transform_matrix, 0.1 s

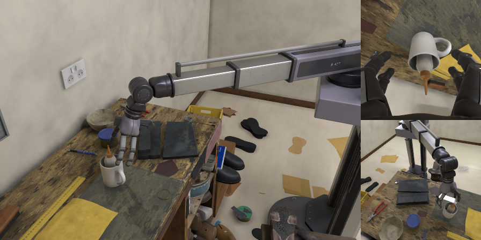R 777 669 132, 28 25 -93, -67 75 0, 109, tips 18 -62 147, 18 63 147, -18 63 147, -18 -63 147. Camera 244 1402 822, 32 -78 -54, -93 -38 0
matrix: -0.692 -0.667 0.278 0.777 -0.619 0.745 0.247 0.669 -0.372 -0.002 -0.928 0.132; gripper: 0.109; thumb: 0.018 -0.062 0.147; index: 0.018 0.063 0.147; middle: -0.018 0.063 0.147; ring: -0.018 -0.063 0.147

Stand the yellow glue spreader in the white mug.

matrix: -0.726 -0.627 0.283 0.760 -0.583 0.779 0.229 0.628 -0.364 0.001 -0.931 0.132; gripper: 0.094; thumb: 0.018 -0.056 0.147; index: 0.018 0.052 0.147; middle: -0.018 0.052 0.147; ring: -0.018 -0.052 0.147
